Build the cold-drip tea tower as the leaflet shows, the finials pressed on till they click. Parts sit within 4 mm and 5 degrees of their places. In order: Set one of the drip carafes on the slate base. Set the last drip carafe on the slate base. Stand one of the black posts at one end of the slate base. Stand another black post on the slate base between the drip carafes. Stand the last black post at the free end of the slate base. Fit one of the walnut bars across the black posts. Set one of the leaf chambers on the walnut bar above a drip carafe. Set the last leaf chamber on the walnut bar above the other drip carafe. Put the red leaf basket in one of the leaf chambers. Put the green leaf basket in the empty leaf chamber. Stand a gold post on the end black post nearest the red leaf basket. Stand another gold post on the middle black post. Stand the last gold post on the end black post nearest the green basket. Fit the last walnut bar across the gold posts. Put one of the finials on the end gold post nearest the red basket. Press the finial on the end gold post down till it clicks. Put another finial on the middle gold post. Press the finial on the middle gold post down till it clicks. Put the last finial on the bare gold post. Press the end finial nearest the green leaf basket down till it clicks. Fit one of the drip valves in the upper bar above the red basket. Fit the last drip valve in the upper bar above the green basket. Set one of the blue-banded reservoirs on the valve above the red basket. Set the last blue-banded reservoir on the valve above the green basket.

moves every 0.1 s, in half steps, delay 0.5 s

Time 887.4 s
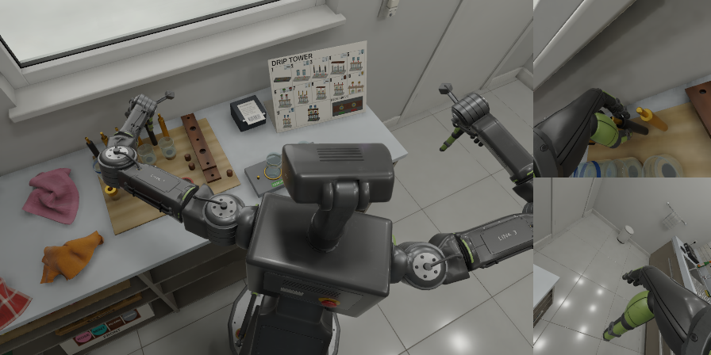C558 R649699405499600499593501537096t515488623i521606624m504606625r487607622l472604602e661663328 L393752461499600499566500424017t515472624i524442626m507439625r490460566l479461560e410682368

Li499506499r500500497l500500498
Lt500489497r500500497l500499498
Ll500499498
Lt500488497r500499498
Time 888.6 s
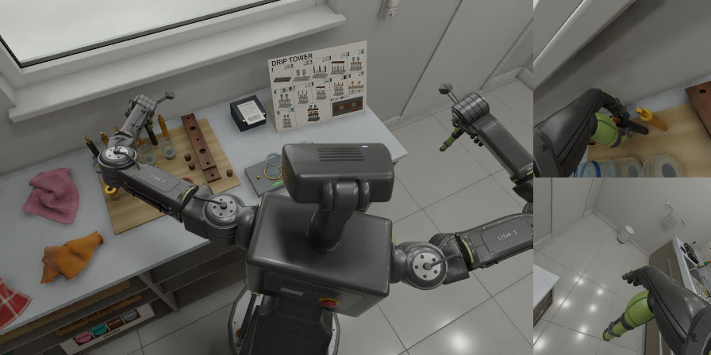C558 R649699405499600499593501537096t515488623i521606624m504606625r487607622l472604602e661663328 L394752461499600499565500424014t515470624i524441625m506440625r491460557l478459551e410682368

L509458495
L520432490
L536412483
L553404475500502500500
L571410468500504500500
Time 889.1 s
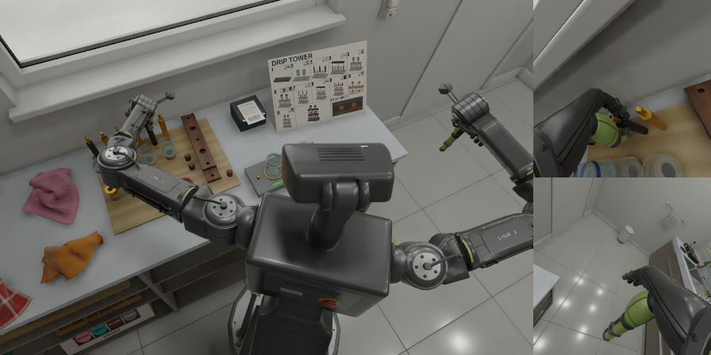C558 R649699405499600499593501537096t515488623i521606624m504606625r487607622l472604602e661663328 L393752460499600499565500424014t515470624i524441625m506440625r490458556l478458550e410682367

L591430460
L605454458500504500500
L619474455499504499500
L626486454499506499500
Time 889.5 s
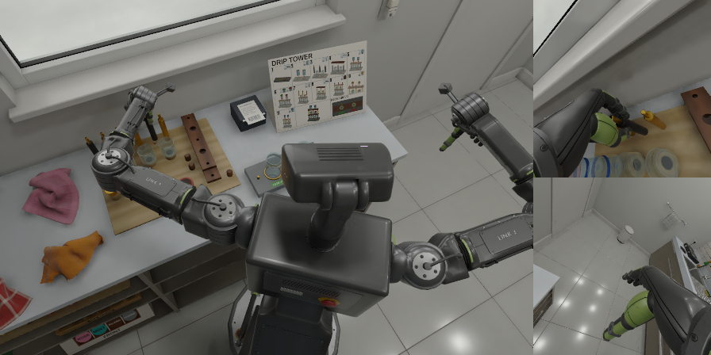C558 R649699405499600499593501537096t515488623i521606624m504606625r487607622l472604602e661663328 L399737458498600499565501424014t515470624i523441625m506440625r490457556l478458550e407679362

L629492454
Re500500500 L629492457499506499500e515490537
L633492462499506499500e525486553
L632490466499506499500e533488565
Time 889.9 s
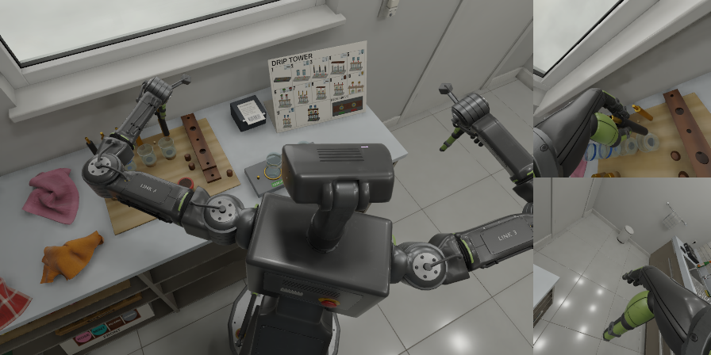C558 R649699405499600499593501537096t515488623i521606624m504606625r487607622l472604602e661663328 L415725451498600501563502423014t515470624i523441625m506440625r490457556l478458550e406678358

L632492469497506500500e544490577
L634490472497506500500e560486589
L635490479500506500500e573484594
L634490483500506500500e585486593
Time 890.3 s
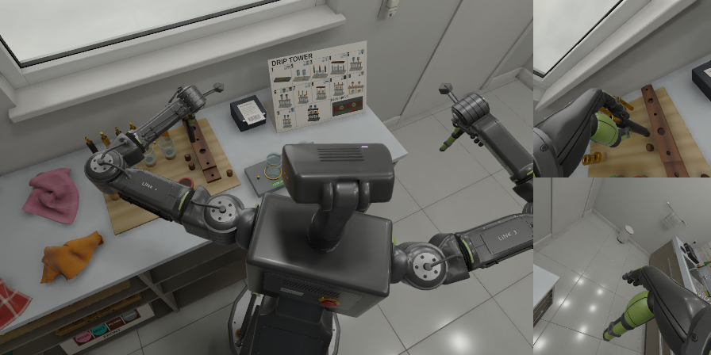C558 R649699405499600499593502537096t515488623i521606624m504606625r487607622l472604602e661663328 L442722442498600501560502420014t515470624i523441625m506440625r490457556l478458550e407678362

L632490487499506499500e597484587
L632488493499506499500e604468578
L635488498500508500500e619444567
L633488505500508500500e624434552
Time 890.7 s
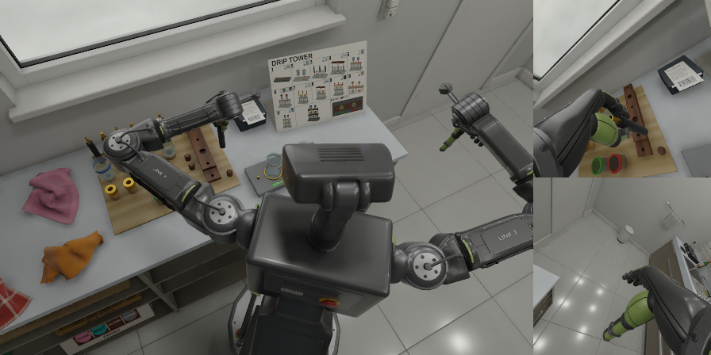C558 R649699405499600499593501537096t515488623i521606624m504606625r487607622l472604602e661663328 L473720435498600501557502418014t515470624i523441625m506440625r490457556l478458550e421674383

L630486514500506500500e624452540
L628486521501506499500e622478532
L625488526500508497500
L616496532500508497500
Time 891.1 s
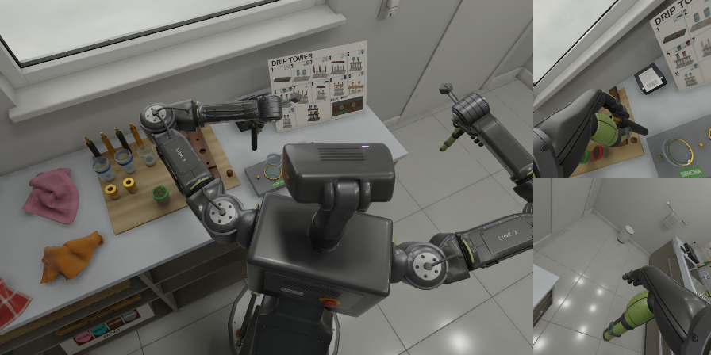C558 R650699405499600499593502537096t515488623i521606624m504606625r487607622l472604602e661663328 L502718433498600502553502415014t515470624i523441625m506440625r490457556l478458550e444667400

L599514534501506499500
L578540532501506499500
L553568525
L530584518501502499500
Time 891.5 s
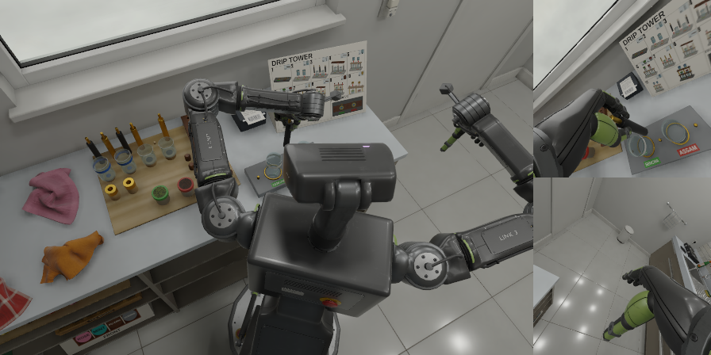C558 R650699405499600499593502537096t515488623i521606624m504606625r487607622l472604602e661663328 L527716436497600502549503413014t515470624i523441625m506440625r490457556l478458550e464660406

L515584511
L504566504
L500532500
L497506500
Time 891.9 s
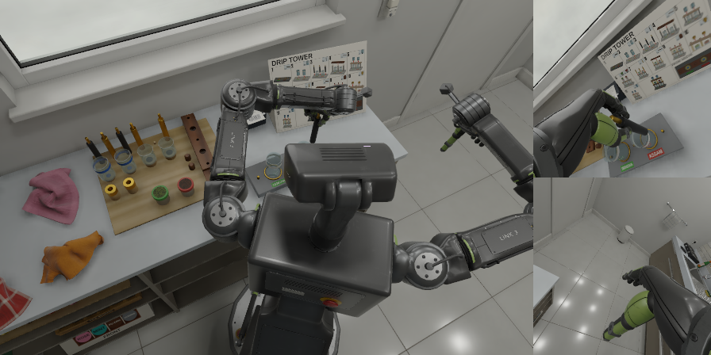C558 R650699405499600499593502537096t515488623i521606624m504606625r487607622l472604602e661663328 L550720443498600502545503411014t515470624i523441625m506440625r490457556l478458550e486664408

hold
L496498498500502500500
hold
hold
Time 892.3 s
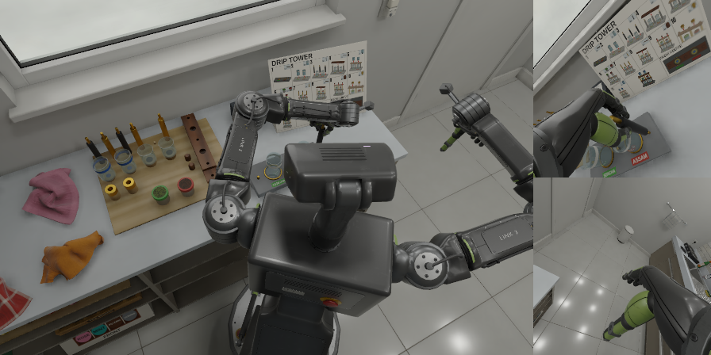C558 R650699405499600499593502537096t515488623i521606624m504606625r487607622l472604602e661663328 L555737446498600502544503410014t515470624i523441625m506440625r490457556l478458550e492674408

hold
hold
L496498498
L494498500
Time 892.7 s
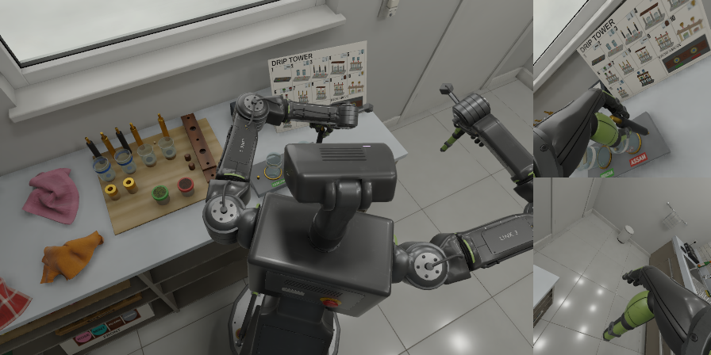C558 R650699405499600499593502537096t515488623i521606624m504606625r487607622l472604602e661663328 L555738446498600502544503410014t515470624i523441625m506440625r490457556l478458550e492675408

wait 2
L494506497
L494514497t499486496i499508497
L496516498
L497512497
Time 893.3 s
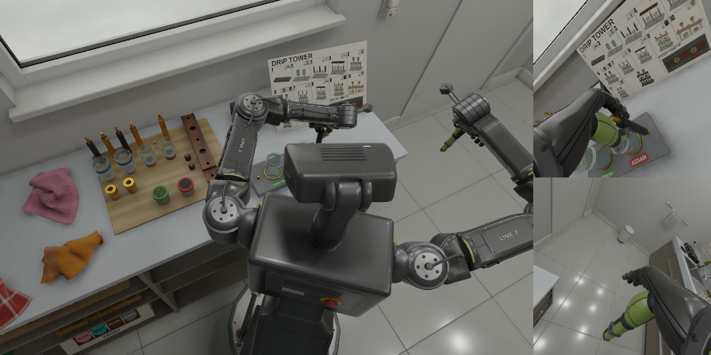C558 R650699405499600499593502537096t515488623i521606624m504606625r487607622l472604602e661663328 L555738446498600502543503410014t515470624i523441625m506440625r490457556l478458550e492675408

L497506497
hold
hold
hold
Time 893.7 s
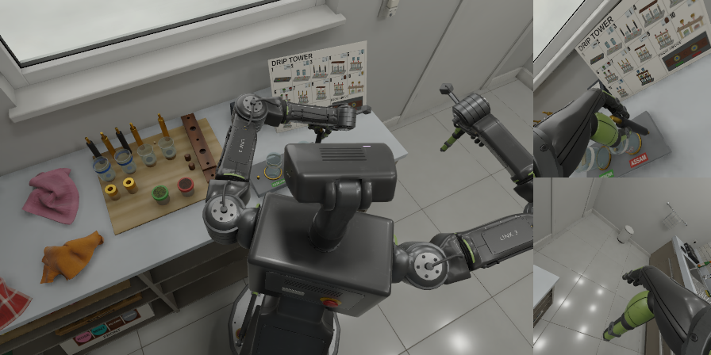C558 R650699405499600499593502537096t515488623i521606624m504606625r487607622l472604602e661663328 L555740446498600502543503410014t514470624i524442625m506440625r490457556l478458550e491676409

L497498497t501485495i498506497
L497500497
L497504497
L497506497
L497506497
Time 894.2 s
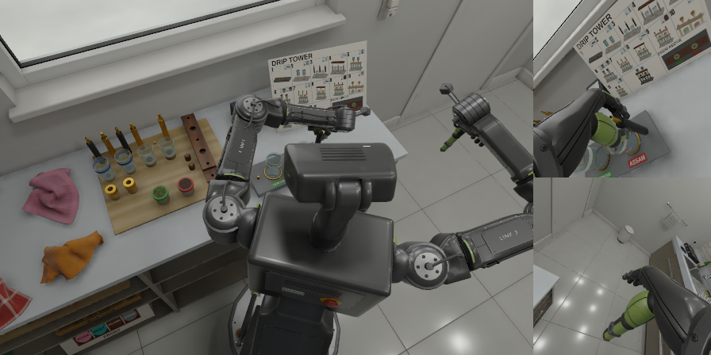C558 R650699405499600499593502537096t515488623i521606624m504606625r487607622l472604602e661663328 L554742446498600502543503410014t514470624i524442625m506440625r490457556l478458550e491677409

L497506500
L497510500
L497498497t502486496i499507498
hold
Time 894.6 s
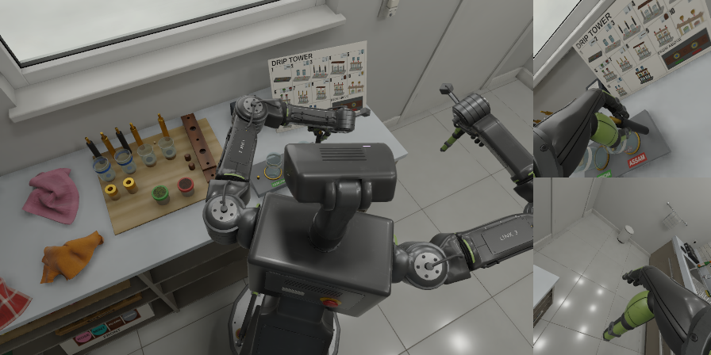C558 R650699405499600499593502537096t515488623i521606624m504606625r487607622l472604602e661663328 L554743445498600502543503410014t514470624i523442625m506440625r490457556l478458550e491678409

hold
hold
hold
hold
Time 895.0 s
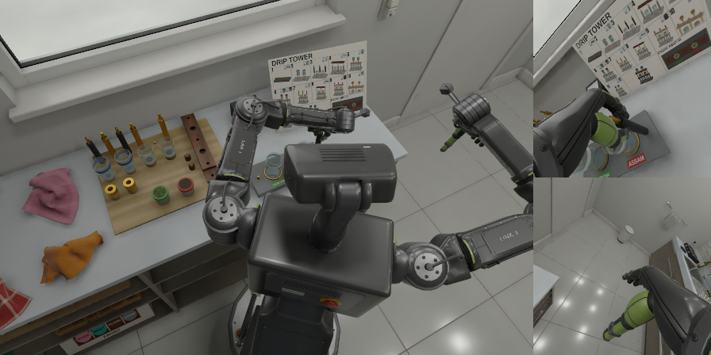C558 R650699405499600499593502537096t515488623i521606624m504606625r487607622l472604602e661663328 L555743446498600503543503410014t514470624i523442624m506440625r490457556l478458550e492678409

hold
L497498500
L496500501
L496504498
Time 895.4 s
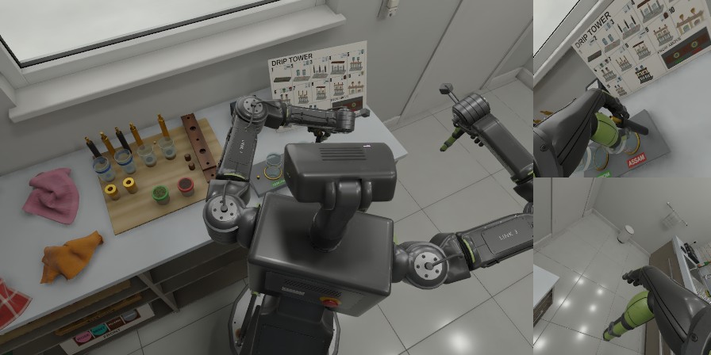C558 R650699405499600499593502537096t515488623i521606624m504606625r487607622l472604602e661663328 L554743445498600502543503410014t515470624i524442625m506440625r490457556l478458550e491678409

L496506498
L497508497
L499510499
L499510499
L497506497
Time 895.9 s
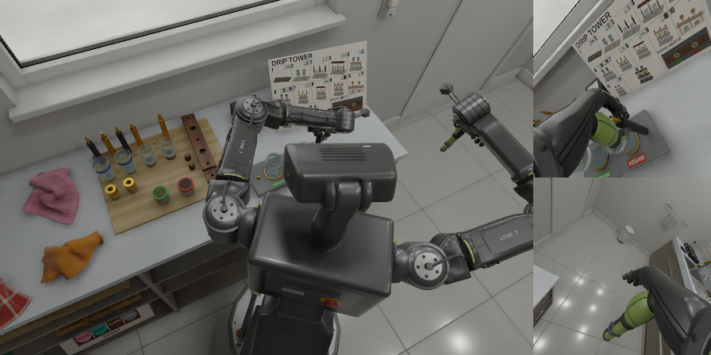C558 R650699405499600499593502537096t515488623i521606624m504606625r487607622l472604602e661663328 L554743446498600502543503410014t515470624i524442625m506440625r490457556l478458550e491678409

L496502498
hold
hold
hold
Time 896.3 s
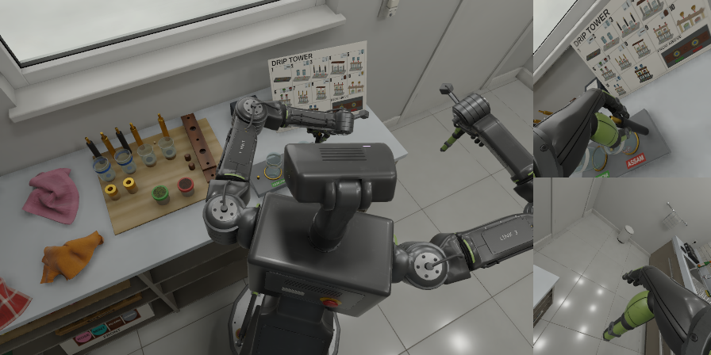C558 R650699405499600499593502537096t515488623i521606624m504606625r487607622l472604602e661663328 L554745446498600502543503410014t515470624i524442625m506440625r490457556l478458550e491680409

L499498499t501493499i499504499m500504499
L499496499t500500501i500501500m500501500
Lt500502500i500498500m500498500
L497494497t500504500i500496500m500495500
L497484497t500510499i501486500m500487500r500501502l500501501
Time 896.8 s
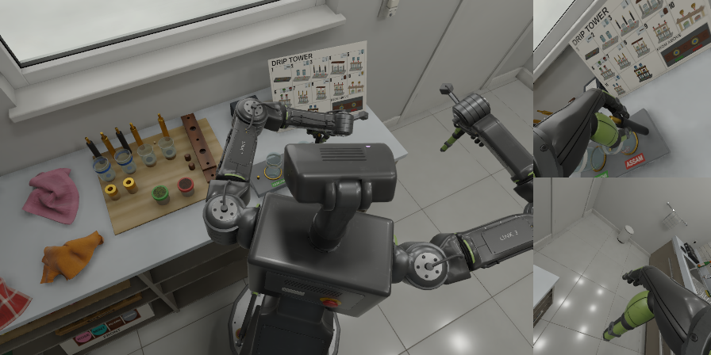C558 R650699405499600499593502537096t515488623i521606624m504606625r487607622l472604602e661663328 L554746446498600502543503410014t515470624i524442625m506440625r490457556l478458550e491680409

L496470498t500520500i500476500m500478500r500503503l500501503
L489450500500498500500t500515500i500480500m500482500r500502506l501502506
L477434499r500501504l501501504
L452436498500498500500i500497500r500500503e459462503
L425450498500496500500r500500502l500500502e432462500
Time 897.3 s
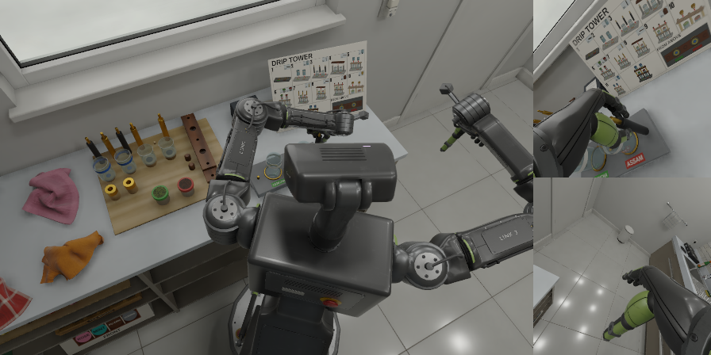C558 R650699405499600499593502537096t515488623i521606624m504606625r487607622l472604602e661663328 L554746445498600502543503410021t515473624i524439625m506436625r490457556l478458550e492680409

L397470500500492500500r500500502
L377490499500492500500r500500502
L370498500500492500500r500500502l500500502
L370502500499490501500r500500502e389496474
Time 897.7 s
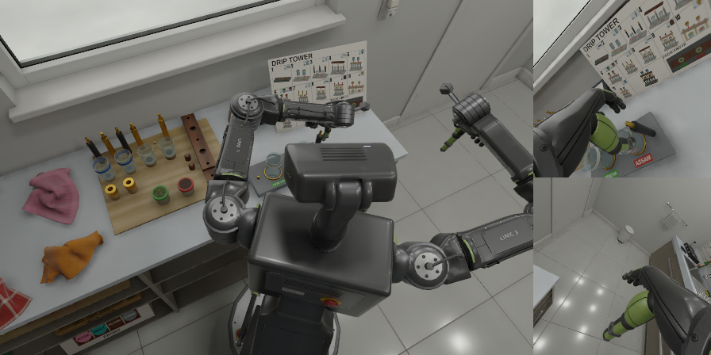C558 R650699405499600499593502537096t515488623i521606624m504606625r487607622l472604602e661663328 L551735446498600502544503410058t514490624i524417625m506417625r490460561l479460556e489675409

L370502500499490501500r500500502e395494466
L371500499499492501500l501500501e396500458
L370502497499492501500e400508451
L368502499500490500500e403508442
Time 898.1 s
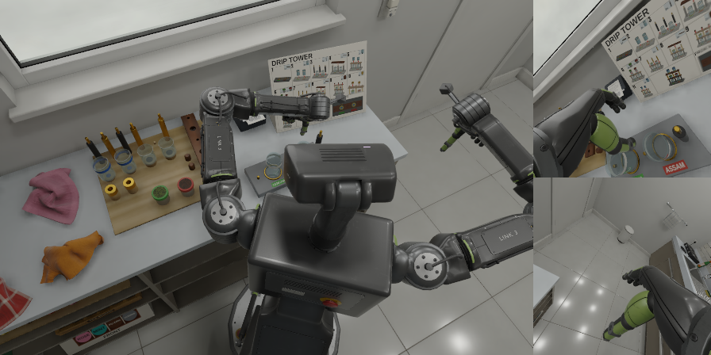C558 R650699405499600499593502537096t515488623i521606624m504606625r487607622l472604602e661663328 L525730446499600502550503413059t514490624i524417625m506416625r490460564l478460558e463670407

L370502500500490500500e413508438
L370500500500492500500e418510432
L371500499500492500500e426510429
L370502497499490501500
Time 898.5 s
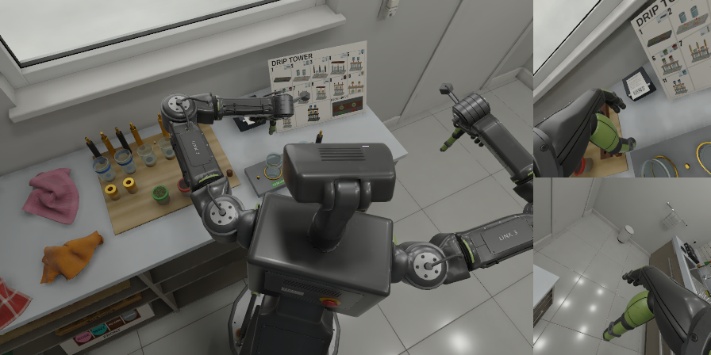C558 R650699405499600499593502537096t515488623i521606624m504606625r487607622l472604602e661663328 L500731446498600501555502416059t514490624i524417625m506416625r490460566l479461559e446670401

L371502499500490503500
L371502499501492501500
L370502500500492500500
L370500500500490500500
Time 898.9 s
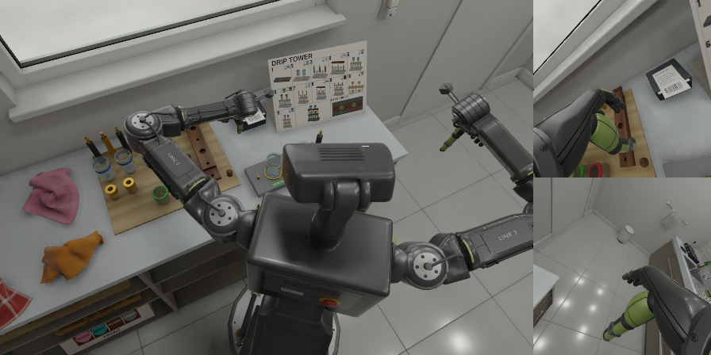C558 R650699405499600499593502537096t515488623i521606624m504606625r487607622l472604602e661663328 L472731447498600501560502420059t514490624i524417625m506416625r490460566l479461559e425672387

L371500499500490500500
L371500499501492501500
L373500498501492501500
L373500498501490501500
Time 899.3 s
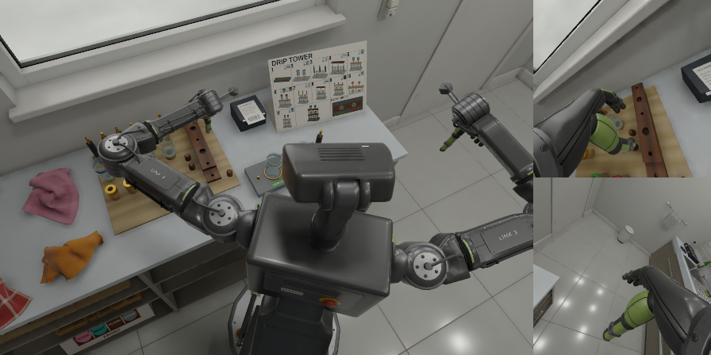C558 R649699405499600499593502537096t515488623i521606624m504606625r487607622l472604602e661663328 L441732447498600500566501425059t514490624i524417625m506416625r490460566l479461559e410676368

L373500498501490501500
L373500498501492501500
L377500499500492500500
L384500498500492500500
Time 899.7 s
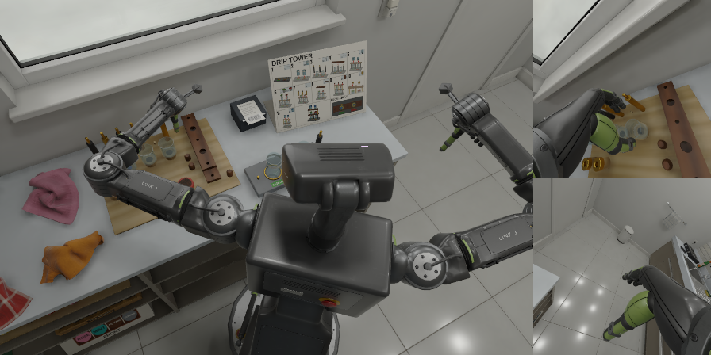C558 R649699405499600499593502537096t515488623i521606624m504606625r487607622l472604602e661663328 L413733448498600499571501429059t514490624i524417625m506416625r490460566l479461559e405678357

L402500500501492501500
L426498500501494501500
L460496498
L489496500
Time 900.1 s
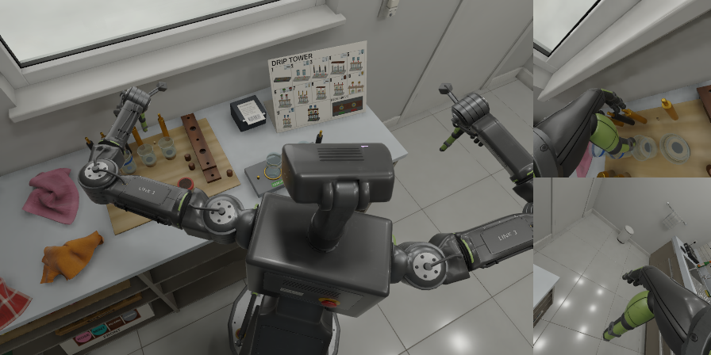C558 R649699405499600499593501537096t515488623i521606624m504606625r487607622l472604602e661663328 L389734448498600498574500433059t514490624i524417625m506416625r490460566l479461559e404679354

hold
hold
hold
hold
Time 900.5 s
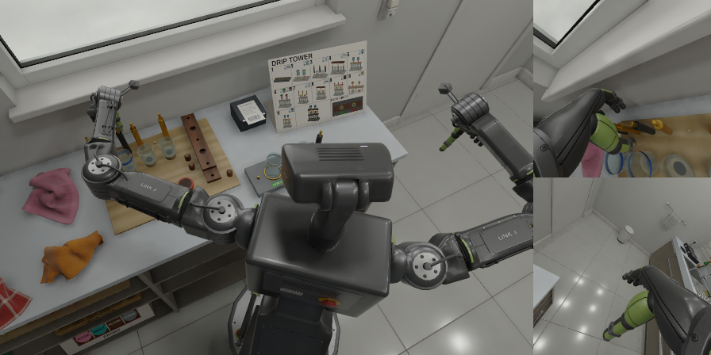C558 R649699405499600499593501537096t515488623i521606624m504606625r487607622l472604602e661663328 L369735448499600498578500437059t514490624i524417625m506416625r490460566l479461559e406679358

L504496496
L506496497
hold
hold
hold
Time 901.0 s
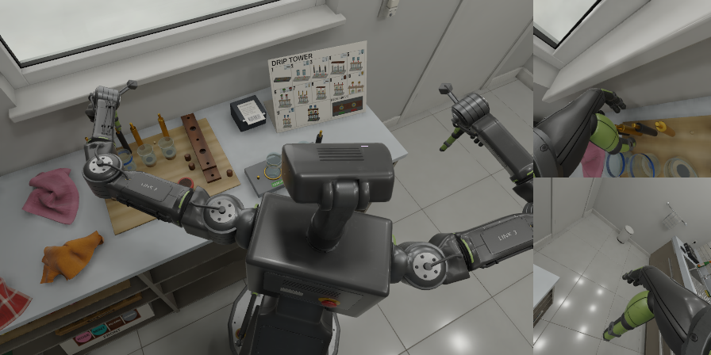C558 R649699405499600499593501537096t515488623i521606624m504606625r487607622l472604602e661663328 L368734448498600498578500437059t514490624i524417625m506416625r490460566l479461559e406679358

L501522499t501495500i500505500m500505500
L501546499503500500500
L500558500i500505500m500505500
L500558500t500496500i500505500m500505500
L501548499t500496500i500505500m500505500
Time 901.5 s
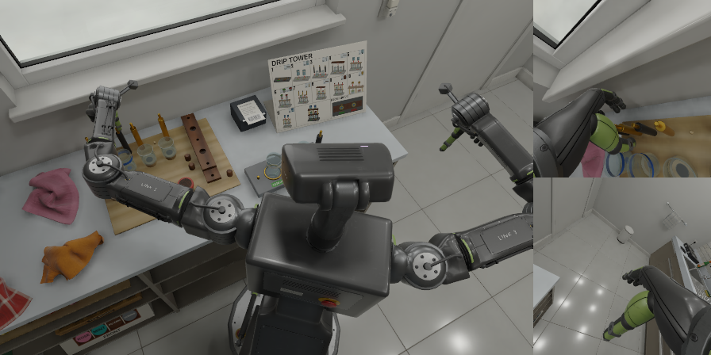C558 R649699405499600499593501537096t515488623i521606624m504606625r487607622l472604602e661663328 L369734448498600498578500437059t514490624i524417625m506416625r490460566l479461559e406679358

L501534499t500496500i500505500m500505500
L501518499t500496500i500505500m500505500
L503508497t500496500i500505500m500505500
L503504497t500496500i500505500m500505500
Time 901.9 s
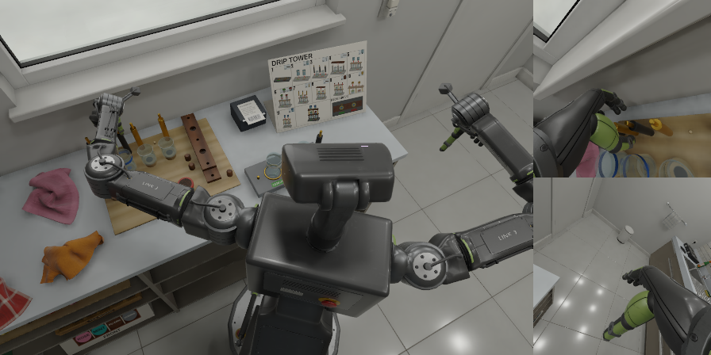C558 R649699405499600499593501537096t515488623i521606624m504606625r487607622l472604602e661663328 L369745449498600499578501437049t515486624i524422625m506421625r490460566l479461559e407680360

Lt500496500i500505500m500505500
Lt500495500i500505500m500505500
Lt500495500i500505500m500505500
Lt500495500i500505500m500505500
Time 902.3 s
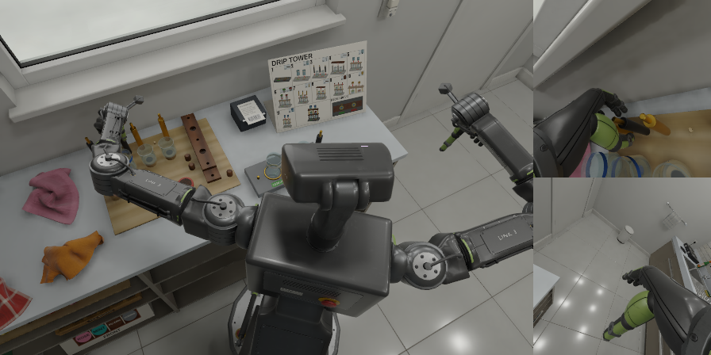C558 R649699405499600499593501537096t515488623i521606624m504606625r487607622l472604602e661663328 L369752449498600499577501437040t515482624i524427625m506427625r490460566l479461559e407681362

Lt499495500i500505500m500505500
Lt499495500i500505500m500505500
Lt500495500i500505500m500505500
Lt500500499i499500500m500505500
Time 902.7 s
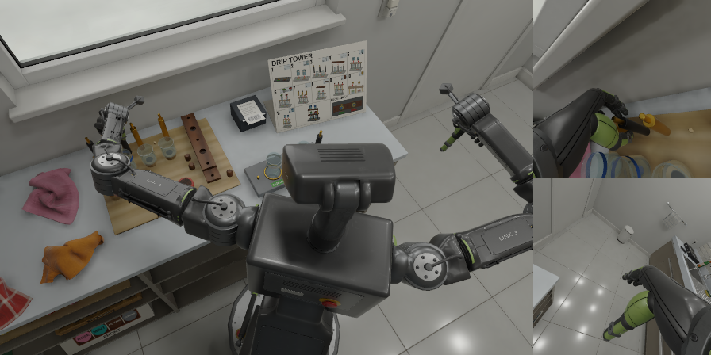C558 R650699405499600499593502537096t515488623i521606624m504606625r487607622l472604602e661663328 L369752449498600499577501437027t516476625i524434625m506434625r490460566l479461559e407681362

Lt501495499i499502499m500502499
Lt501488497i499505498m500503498r500500498l500500498
Lt502481495i499508498m500505497r500500497
Lt501482495m500507497l500500497
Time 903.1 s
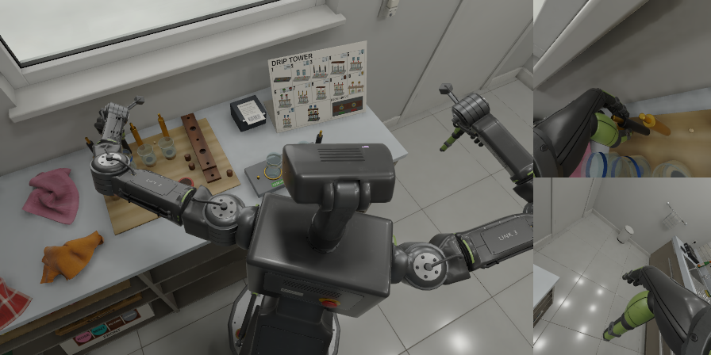C558 R650699405499600499593502537096t515488623i521606624m504606625r487607622l472604602e661663328 L369752449497600499578501437017t515472625i524439626m506440626r490460566l479461559e407681362

Li498510497m499508496r500500497
Lr500500497l501499498
Ll501499498
L502500496r500500497l501499498
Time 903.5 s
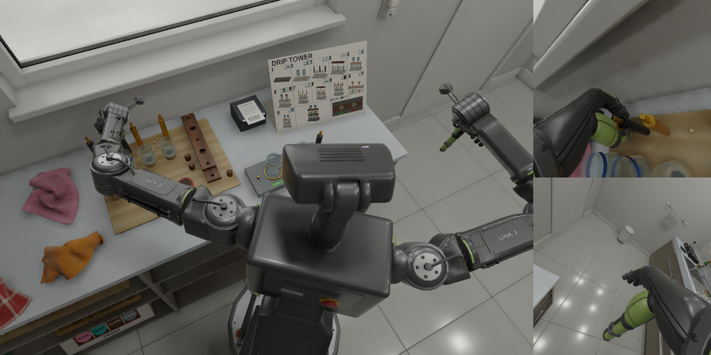C558 R650699405499600499593502537096t515488623i521606624m504606625r487607622l472604602e661663328 L369752449497600499577501437015t515471625i524440626m506441626r490460565l479461558e407681362

L504488496
L506472495m500507497r500499497l500500498
L517444489
L532418481500502500500l500500498
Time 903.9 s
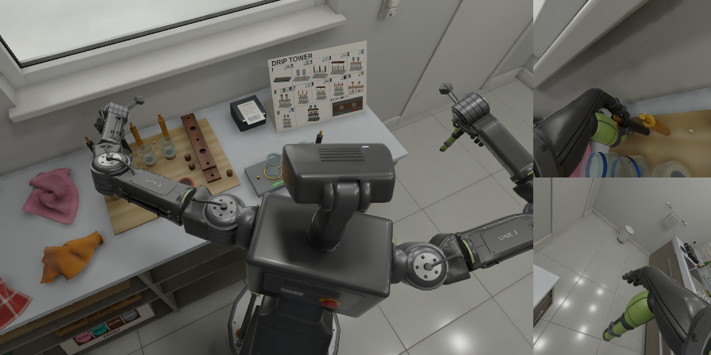C558 R650699405499600499593502537096t515488623i521606624m504606625r487607622l472604602e661663328 L369752449498600499577501437014t515470624i524440626m506441625r490460562l479460556e407681362

L551402475500504500500r499499498l500499498
L565402470500504500500
L581416464499506499500
L592434458499506499500r500498499l500499500
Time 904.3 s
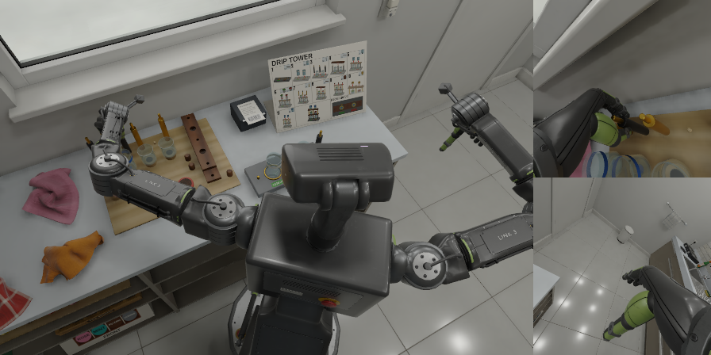C558 R649699405499600499593501537096t515488623i521606624m504606625r487607622l472604602e661663328 L370748448498600499578501437014t515470625i524440626m506441625r491459558l479460553e406680358

L604458456499506499500
L615476454499508499500e497506470
L624486454500510500500e499506482
L626490457500510500500e500504494
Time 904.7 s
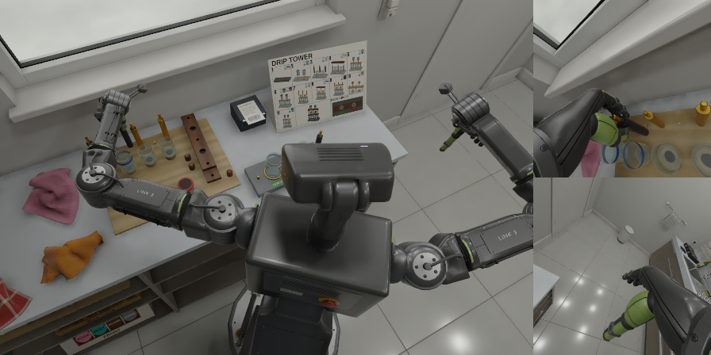C558 R649699405499600499593501537096t515488623i521606624m504606625r487607622l472604602e661663328 L381729443498600500576502435014t515470625i524440626m506441625r490458556l478459551e403679348

L628492459499508499500e504498510
L628492461497508497500e503496527
L629490466499510499500
L630492470499510499500
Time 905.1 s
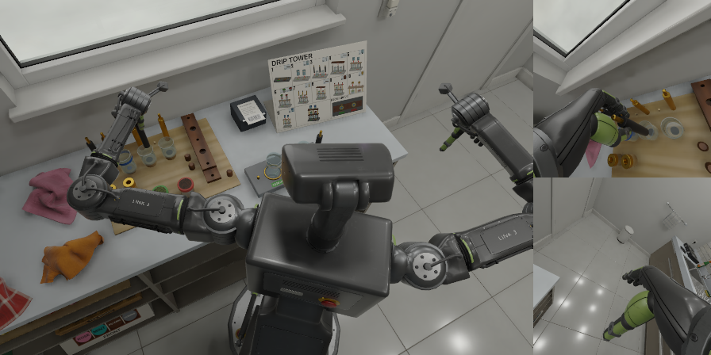C558 R649699405499600499593501537096t515488623i521606624m504606625r487607622l472604602e661663328 L400722435498600500573502432014t515470625i524440626m506441625r490457556l478458551e402679342

L631492474499510499500
L633492479499512499500e533484595
Re500494497 L632492484497512500500e546476609
L634490488499510499500
